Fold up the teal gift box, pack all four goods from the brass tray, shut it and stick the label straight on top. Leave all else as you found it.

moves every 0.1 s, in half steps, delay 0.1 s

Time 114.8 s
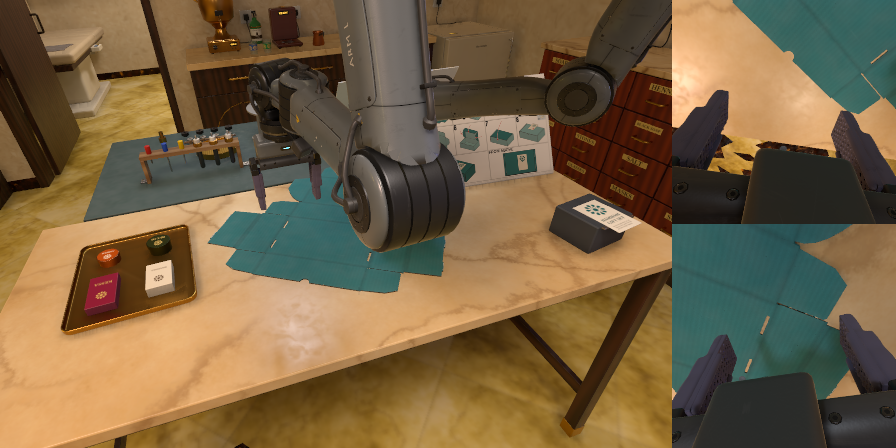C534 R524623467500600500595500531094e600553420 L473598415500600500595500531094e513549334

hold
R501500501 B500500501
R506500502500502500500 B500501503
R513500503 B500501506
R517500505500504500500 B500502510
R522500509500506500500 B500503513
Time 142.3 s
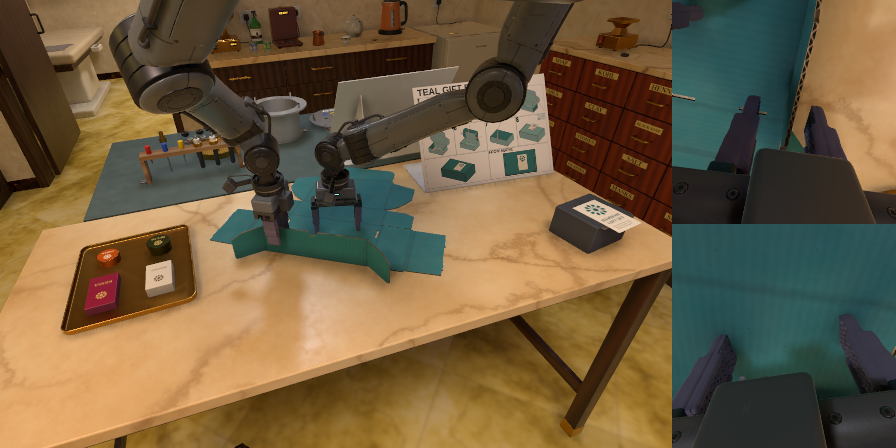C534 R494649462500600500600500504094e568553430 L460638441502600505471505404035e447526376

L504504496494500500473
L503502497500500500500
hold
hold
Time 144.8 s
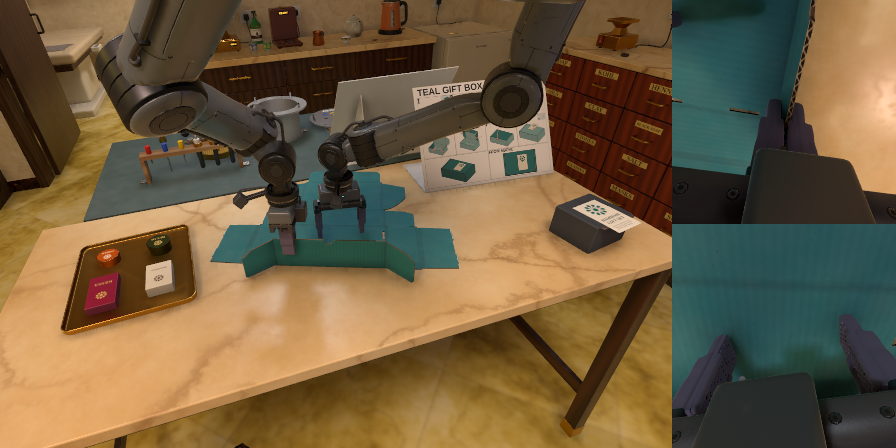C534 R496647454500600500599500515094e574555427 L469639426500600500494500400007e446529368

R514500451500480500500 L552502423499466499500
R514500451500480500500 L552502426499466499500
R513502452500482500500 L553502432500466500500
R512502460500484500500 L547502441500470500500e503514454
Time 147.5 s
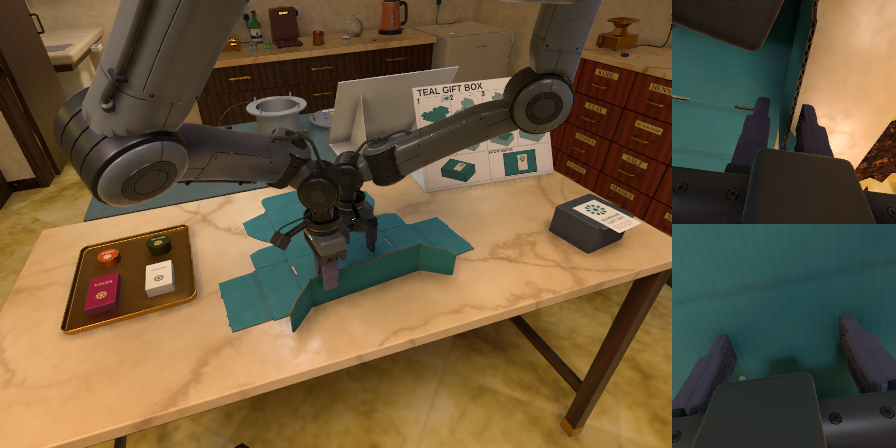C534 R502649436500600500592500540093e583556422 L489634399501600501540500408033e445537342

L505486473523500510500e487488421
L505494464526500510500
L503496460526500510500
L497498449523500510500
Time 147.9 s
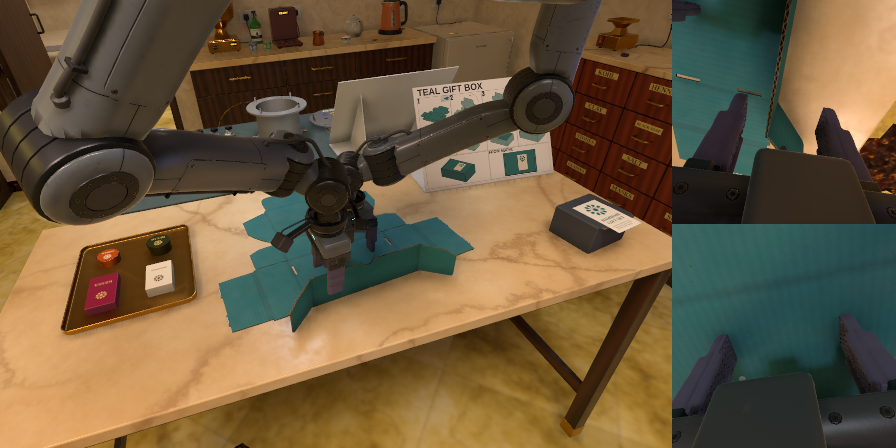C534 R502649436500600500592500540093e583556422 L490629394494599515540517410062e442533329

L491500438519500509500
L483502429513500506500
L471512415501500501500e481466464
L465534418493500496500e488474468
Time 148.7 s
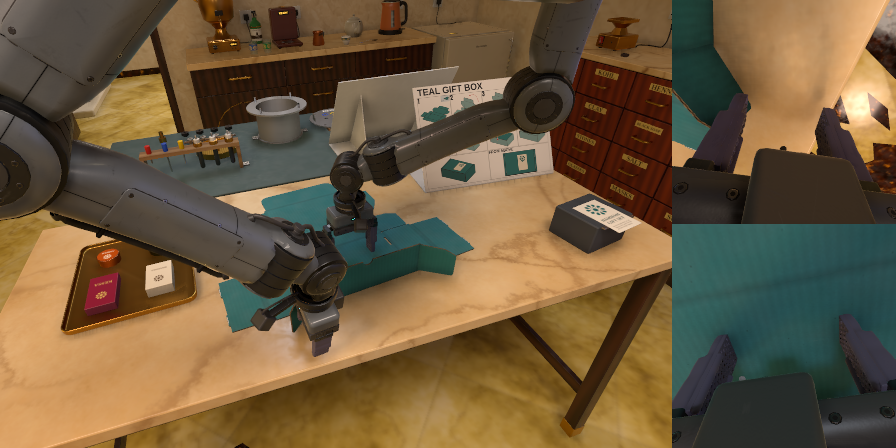C534 R502649436500600500592500540093e583556422 L483643371490596526538528412062e437526320

L455504554
L464500559497500500500
L478498564494500498500
L494498564491500495500e502510549
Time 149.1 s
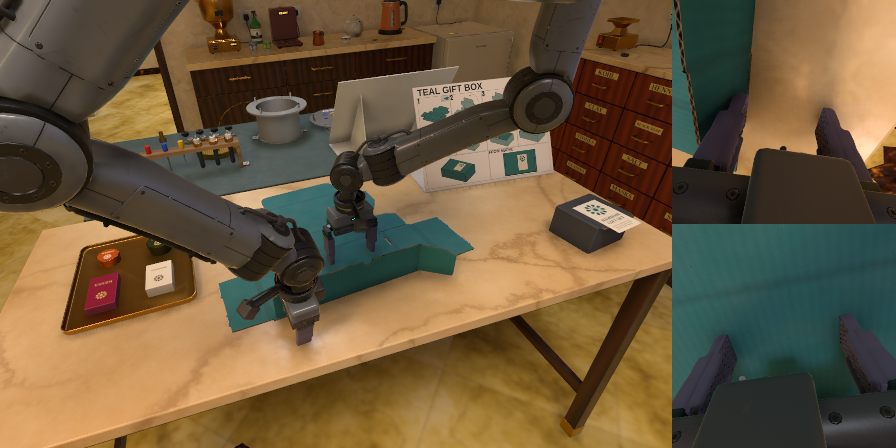C534 R502649436500600500592500540093e583556422 L474646383489596525538527412062e436527325

L512494562483500493500
L533490556474500490500
R510518498 L552490546472500489500
L561492530475500489500
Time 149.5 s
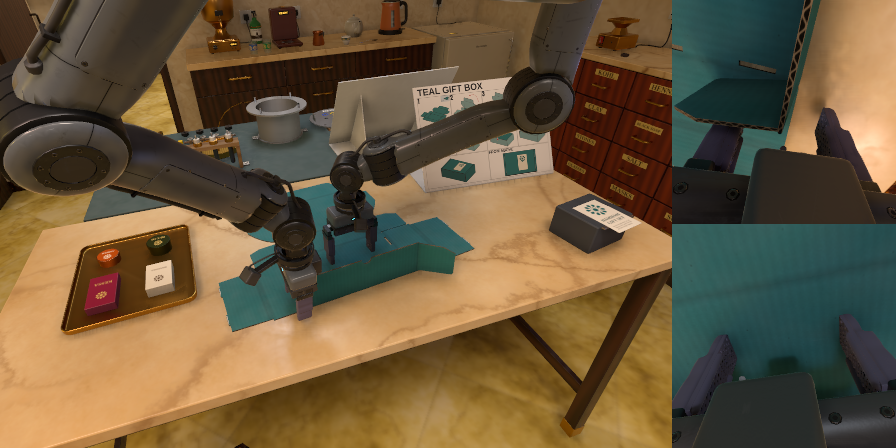C534 R502649436500600500592500540094e583556422 L475645396495599513540514409062e439530337

L563494510484500494500
L559496499491500498461
L548500500
L530500505500500500460
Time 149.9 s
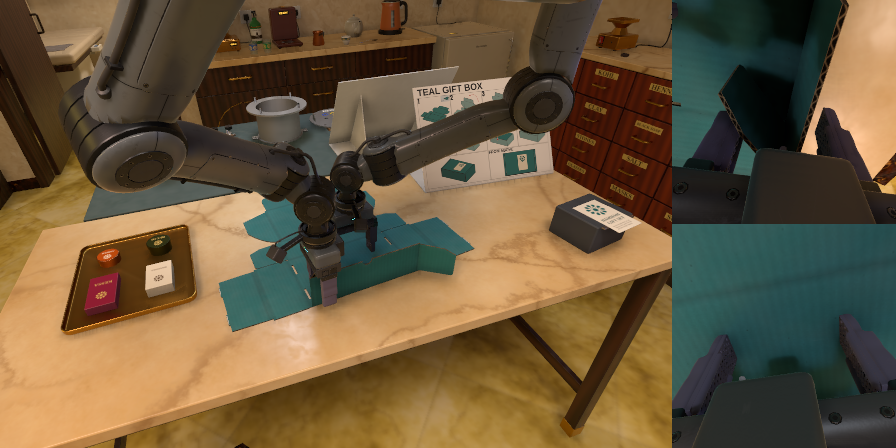C534 R502649436500600500592500540094e583556422 L488643400500600500540500408062e446536347

L517500502
L507500498499500499460
L503502497499500499468
hold
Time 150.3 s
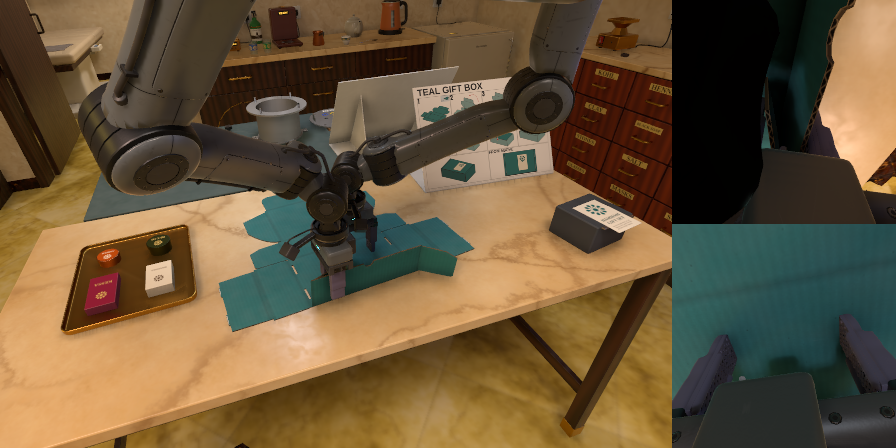C534 R502649436500600500592500540094e583556422 L492643401500600500540500409026e448538349

hold
L501500496
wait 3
L501500496500502500533
hold
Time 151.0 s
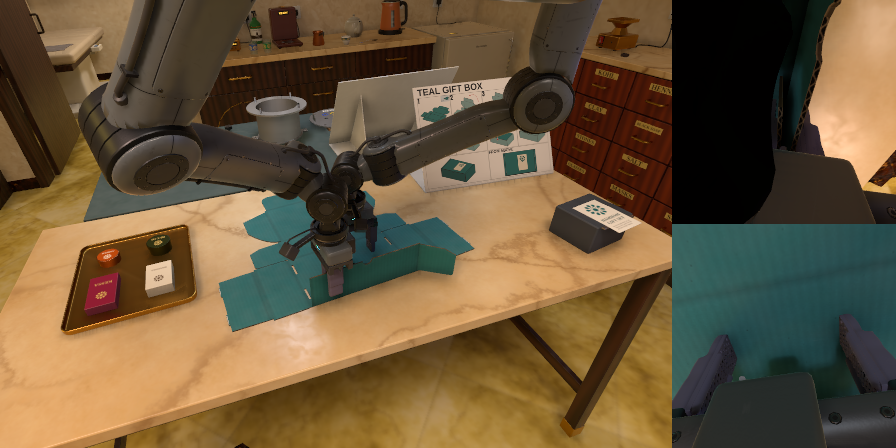C534 R502649436500600500592500540094e583556422 L492643401500600500541500409015e448538349

hold
hold
hold
hold
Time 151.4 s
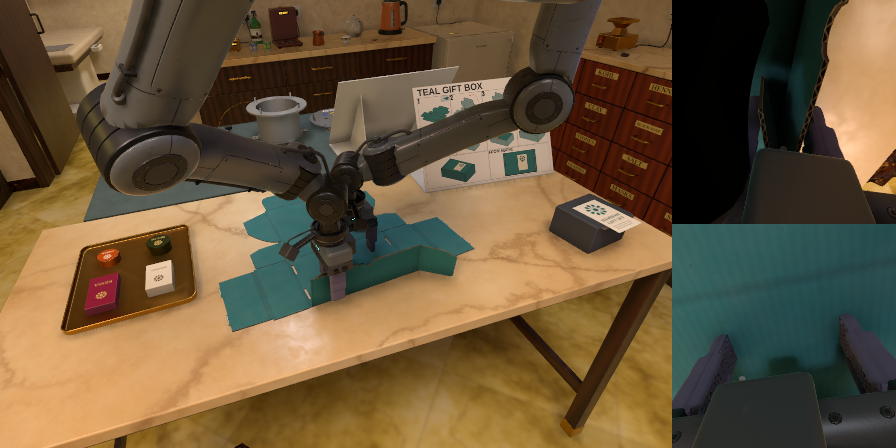C534 R502649436500600500592500540094e583556422 L492643401500600500540500408046e448537348

L500500503
L494500516
L484500524
L470500513
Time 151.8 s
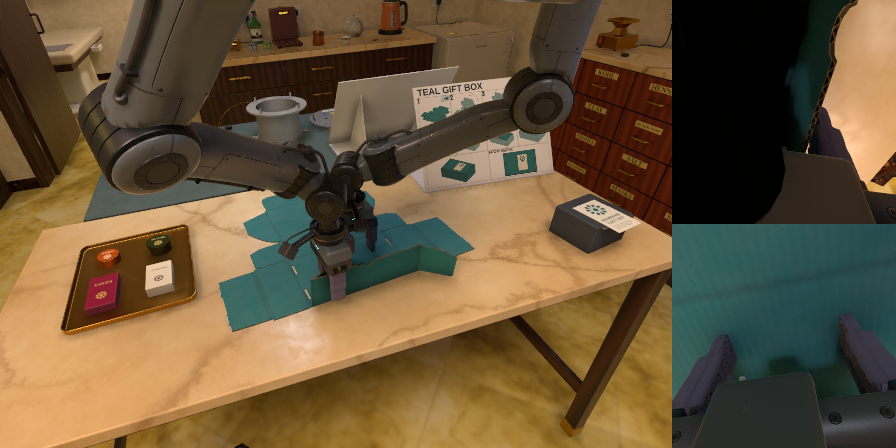C534 R502649436500600500592500540094e583556422 L491643402500600500540500408048e448537350

L459502495e479484497
L450500485
L451500480
L448500478
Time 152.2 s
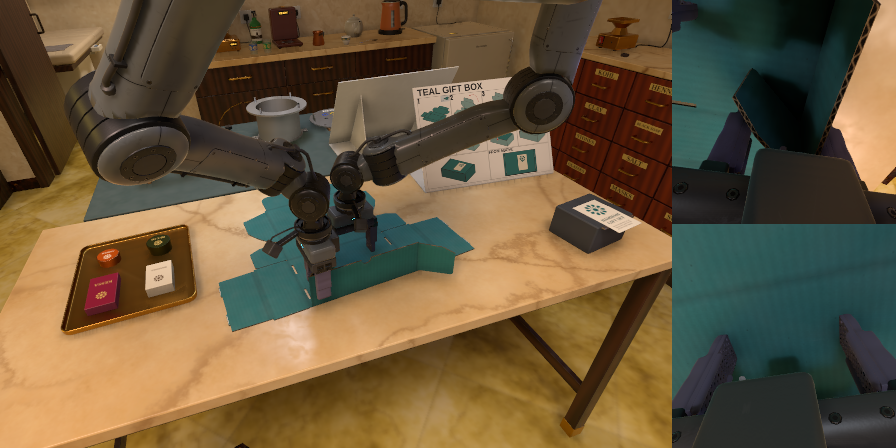C534 R502649436500600500592500540093e583556422 L483643403500600500540500408048e444535349

L448500475
L450500475
L460502478
L481502488
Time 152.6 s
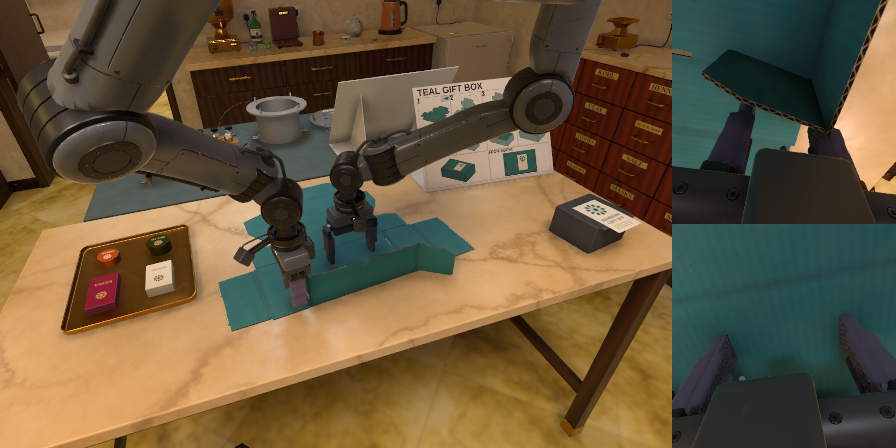C534 R502649436500600500592500540093e583556422 L471643397500600500540500408048e439531343

hold
hold
hold
L501500499
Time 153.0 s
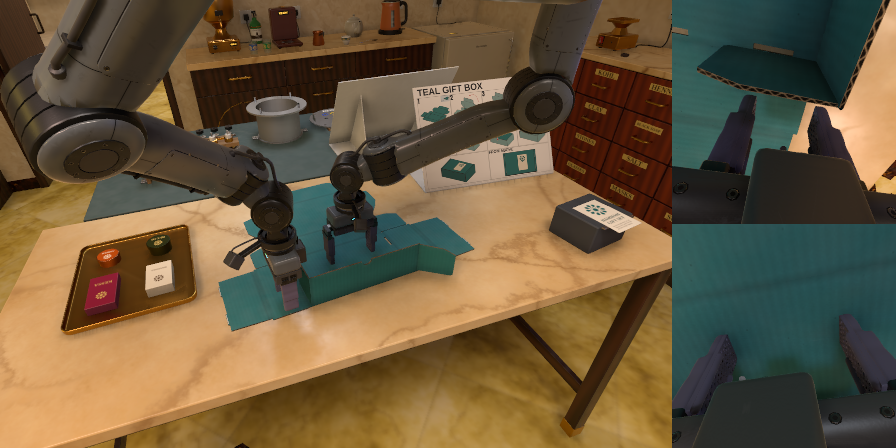C534 R502649436500600500592500540093e583556422 L468643396500600500540500408048e438530341

hold
L503500497
hold
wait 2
L489492506499484499522
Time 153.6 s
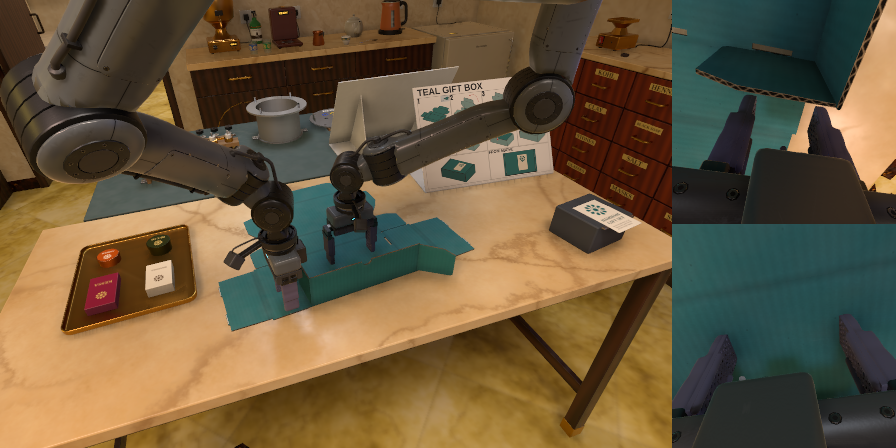C534 R502649436500600500592500540093e583556422 L469643396500600500540500408048e438530341

R510518501500502500500 L477480517499466499500
L466474526500454500500
L462472531500446500500
L464478538499442499500
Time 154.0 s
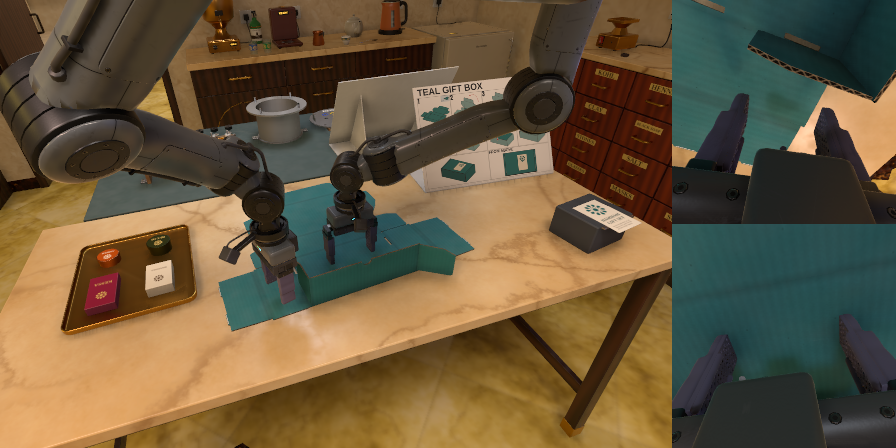C534 R502649436500600500592500540093e583556422 L464640399500600500559500419068e438529341

L473486546499442499500
L482496551499442499500e513510536
L483504555500442497500
L485508559500444497500
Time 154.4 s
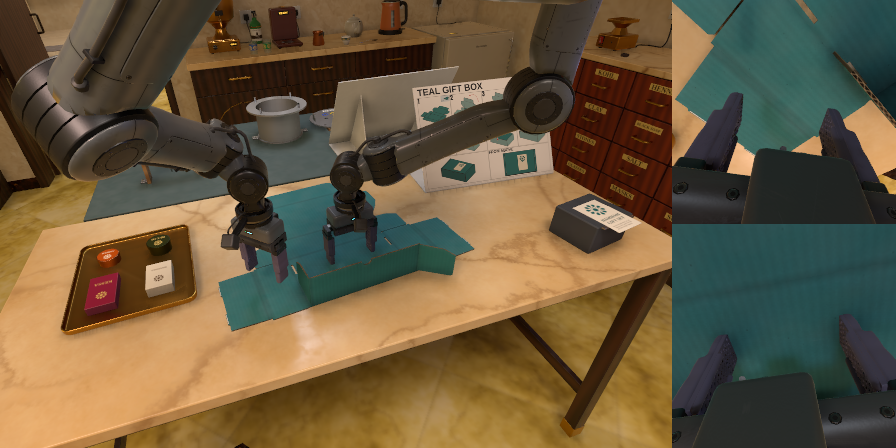C534 R502649436500600500592500540093e583556422 L457636409502600500589498453070e439531345

L489508557500444497500
L488508559500442497500
L485508559500442497500
L485506559500444497500
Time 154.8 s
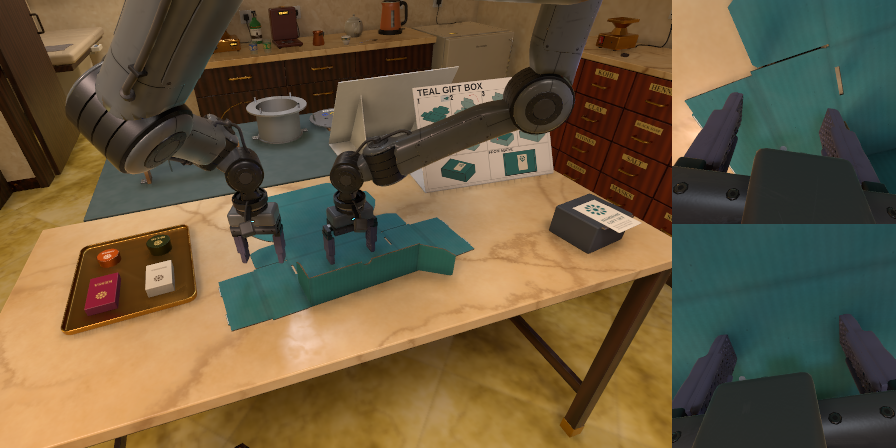C534 R502649436500600500592500540093e583556422 L454638422504600501600496496070e445534355

L486512555500446497500
L490534542500460497500
L496554526499476499500
L501548511500488500500
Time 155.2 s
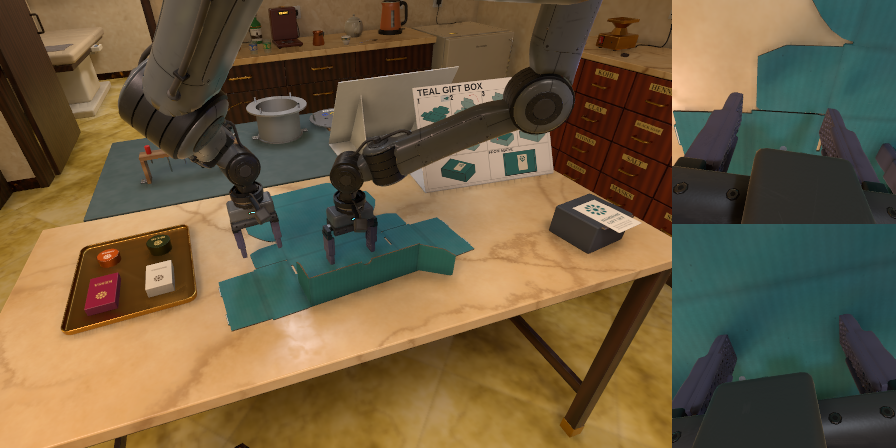C534 R502649436500600500592500540093e583556422 L450642434506600502594493535070e453535367

L502532504
L507518501
R508518499 L519506506
R507520498 L526506507503502497500
